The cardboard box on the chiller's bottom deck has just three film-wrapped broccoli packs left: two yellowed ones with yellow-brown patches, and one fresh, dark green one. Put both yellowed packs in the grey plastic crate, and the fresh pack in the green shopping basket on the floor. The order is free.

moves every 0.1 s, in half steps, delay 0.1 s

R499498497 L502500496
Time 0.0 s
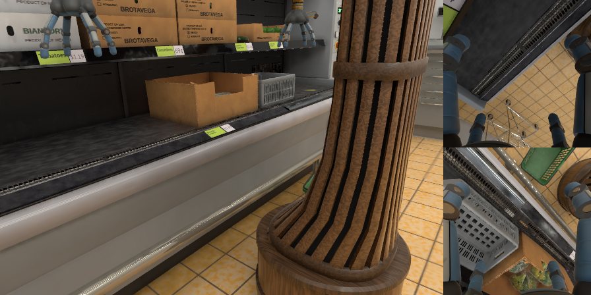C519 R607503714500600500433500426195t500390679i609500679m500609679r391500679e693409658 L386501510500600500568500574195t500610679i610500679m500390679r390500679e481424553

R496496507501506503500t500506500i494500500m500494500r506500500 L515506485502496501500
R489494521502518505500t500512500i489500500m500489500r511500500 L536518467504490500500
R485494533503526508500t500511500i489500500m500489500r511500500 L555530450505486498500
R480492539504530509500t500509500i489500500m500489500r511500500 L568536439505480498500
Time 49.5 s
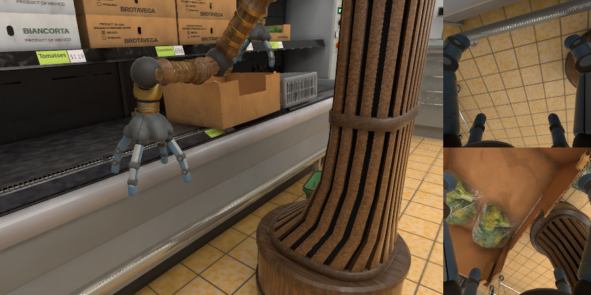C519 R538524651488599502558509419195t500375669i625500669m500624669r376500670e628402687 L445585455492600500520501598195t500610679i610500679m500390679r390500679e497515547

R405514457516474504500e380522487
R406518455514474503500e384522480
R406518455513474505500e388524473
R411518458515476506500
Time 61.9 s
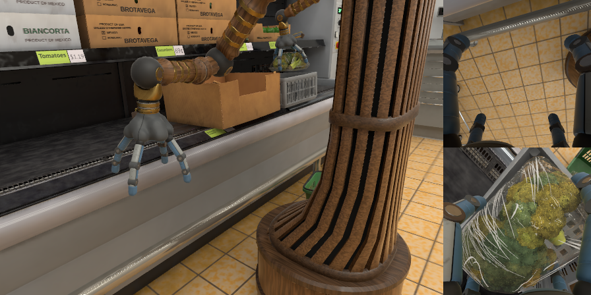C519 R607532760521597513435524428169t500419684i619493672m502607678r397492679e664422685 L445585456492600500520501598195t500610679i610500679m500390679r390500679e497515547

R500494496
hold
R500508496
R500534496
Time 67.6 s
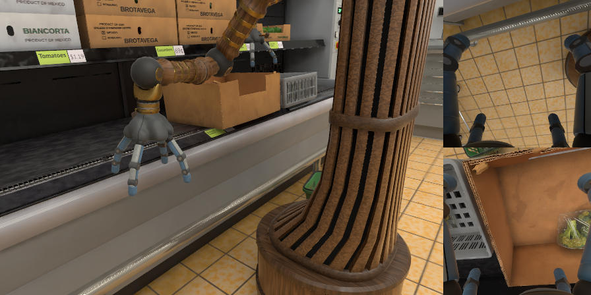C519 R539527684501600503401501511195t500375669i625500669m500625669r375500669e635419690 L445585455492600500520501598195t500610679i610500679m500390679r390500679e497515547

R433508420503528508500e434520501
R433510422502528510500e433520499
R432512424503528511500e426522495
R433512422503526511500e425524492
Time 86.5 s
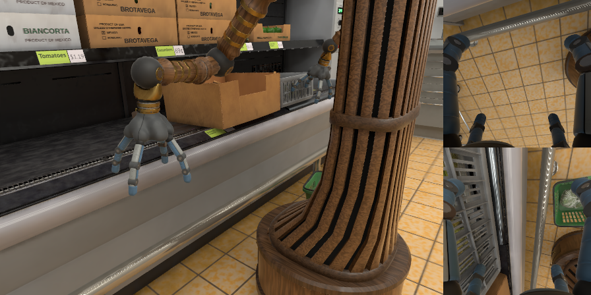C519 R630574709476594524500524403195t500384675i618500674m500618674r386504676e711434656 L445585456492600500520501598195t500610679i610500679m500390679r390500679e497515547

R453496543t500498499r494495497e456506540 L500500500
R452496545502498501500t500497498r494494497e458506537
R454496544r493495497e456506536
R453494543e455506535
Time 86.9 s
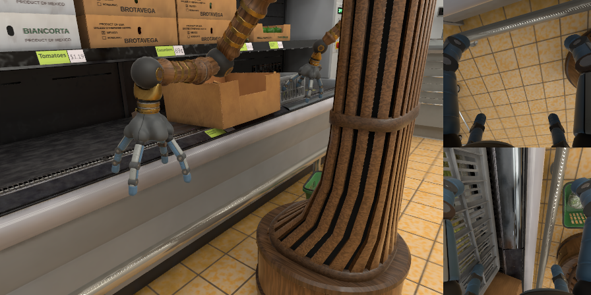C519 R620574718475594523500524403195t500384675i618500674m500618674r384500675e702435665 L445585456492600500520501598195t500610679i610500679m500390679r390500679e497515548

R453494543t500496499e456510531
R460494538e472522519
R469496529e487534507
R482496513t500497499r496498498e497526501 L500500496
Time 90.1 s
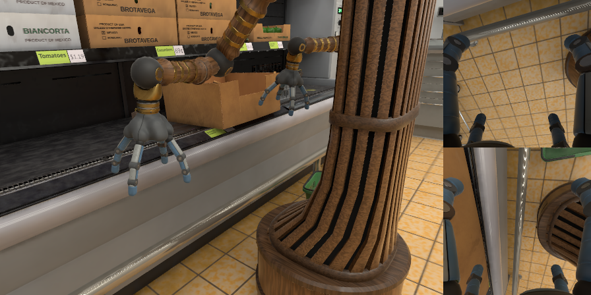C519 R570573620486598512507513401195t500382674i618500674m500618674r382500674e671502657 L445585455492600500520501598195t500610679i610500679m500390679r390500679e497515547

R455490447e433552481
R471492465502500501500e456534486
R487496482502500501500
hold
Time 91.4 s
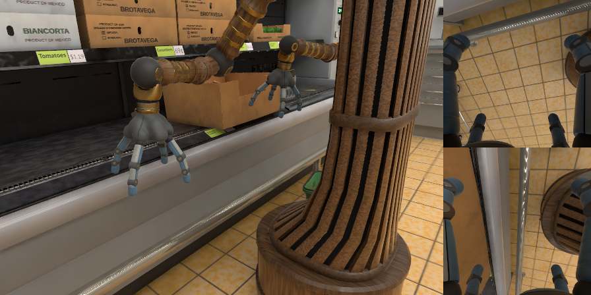C519 R561572611485598514505515401195t500382674i618500674m500618674r382500674e661511654 L445585455492600500520501598195t500610679i610500679m500390679r390500679e497515547

R475498521
R469500524
R468500526e482506500
R464498533e482508500
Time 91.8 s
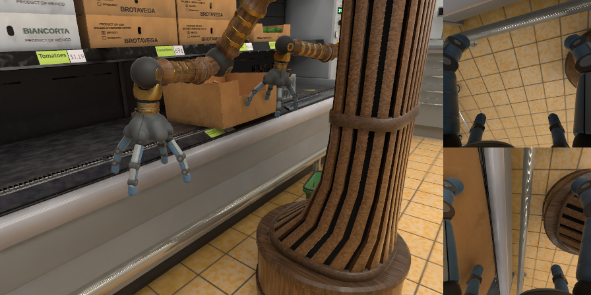C519 R556572615485598514505515401195t500383674i618500674m500618674r383500674e657511655 L444585455492600500520501598195t500610679i610500679m500390679r390500679e497515547

R459498539
R456498540
R455498539499502502500t500498499r499498499
R456500540r498498499
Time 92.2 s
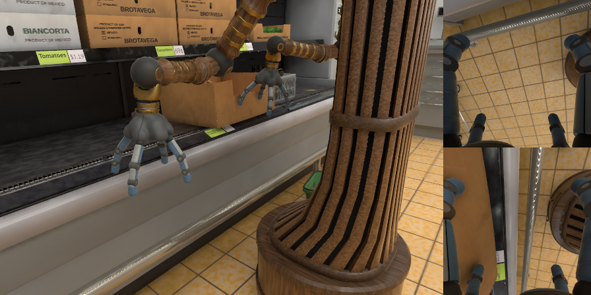C519 R548572623485598514505515401195t500384675i618500674m500618674r383501675e653512656 L445585455492600500520501598195t500610679i610500679m500390679r390500679e497515547

R456500540502502501500e471504503
R456498540r497498499e470504502
R456498540
R456498540
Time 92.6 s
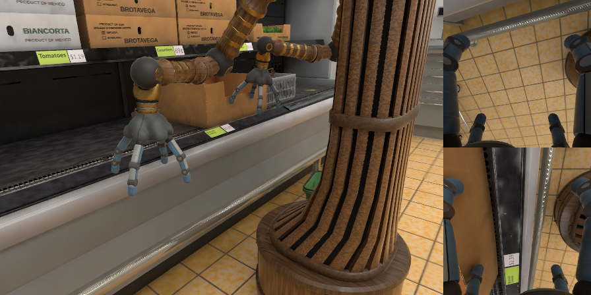C519 R538572632485598514504515401195t500383674i618500674m500618674r383501674e646512657 L445585455492600500520501598195t500610679i610500679m500390679r390500679e497515547

R459498539501502503500t500498499
R464498533
R473498526
R484500514
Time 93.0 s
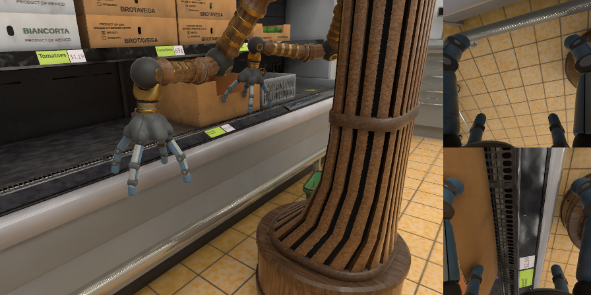C519 R529571640485598514503515401195t500384674i618500674m500618674r382500674e639511659 L444585455492600500520501598195t500610679i610500679m500390679r390500679e497515547

Rt500498500
hold
R503498499
R504498497r500501500
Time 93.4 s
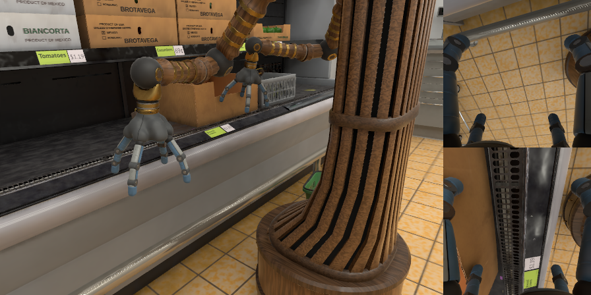C519 R527572642485598514503515401195t500382674i618500674m500618674r382499674e638511660 L445585455492600500520501598195t500610679i610500679m500390679r390500679e497515547

R517492484
R535486468t500500499
R550478456t500501500
R559476447e533508488
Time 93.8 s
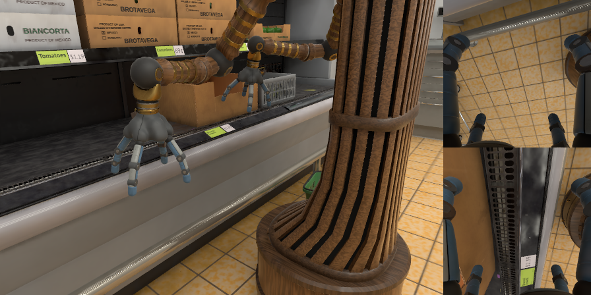C519 R532570637484598514503515401195t500381674i618500674m500618674r382500674e643511659 L444585455492600500520501598195t500610679i610500679m500390679r390500679e497515547

R555478450e531508489
R548480455e523502491
R536486467
R525492479
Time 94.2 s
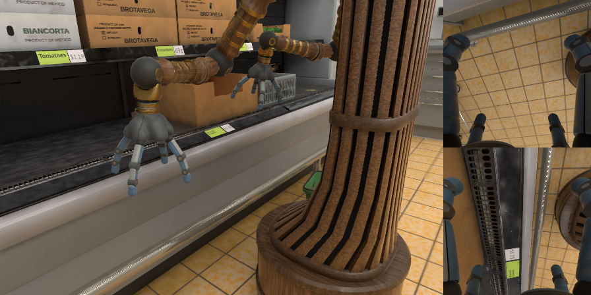C519 R543565627484598515503515401195t500382674i618500674m500618674r382500674e649512657 L445585455492600500520501598195t500610679i610500679m500390679r390500679e497515547

R513496489
R505498496
hold
hold
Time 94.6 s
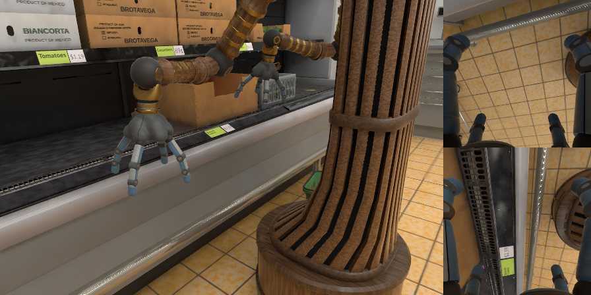C519 R545564625484598515503515401195t500382674i618500674m500618674r382500674e650512657 L445585455492600500520501598195t500610679i610500679m500390679r390500679e497515547

hold
hold
hold
hold
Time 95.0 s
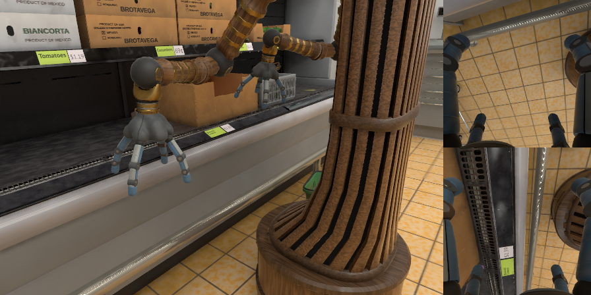C519 R545564625484598514503515401195t500382674i618500674m500618674r382500674e650512657 L445585455492600500520501598195t500610679i610500679m500390679r390500679e497515547

hold
hold
hold
hold
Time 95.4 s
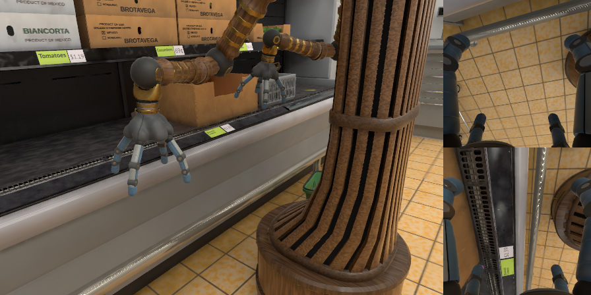C519 R545564625484598514503515401195t500382674i618500674m500618674r382500674e650512657 L445585455492600500520501598195t500610679i610500679m500390679r390500679e497515547

done
